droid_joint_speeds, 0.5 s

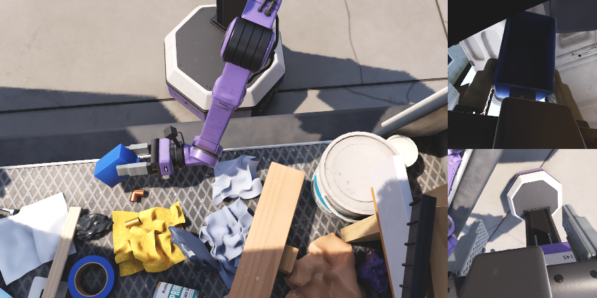R joints 144 1 72 65 101 126 -164, 421 51 639, 0 0 -100, 0 -100 0, 94. L joints 79 19 13 58 -94 88 138, 642 202 154, 73 -68 1, 58 62 53, 60. Torso joints 661. Camera 702 577 1130, -24 -20 -95, -64 76 1

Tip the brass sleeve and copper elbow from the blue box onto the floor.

[0.00, 0.00, 0.00, 0.00, 0.00, 0.00, 0.00, 0.00, 0.04, 0.01, 0.00, 0.06, 0.01, -0.01, 0.00, 0.41, 0.000]
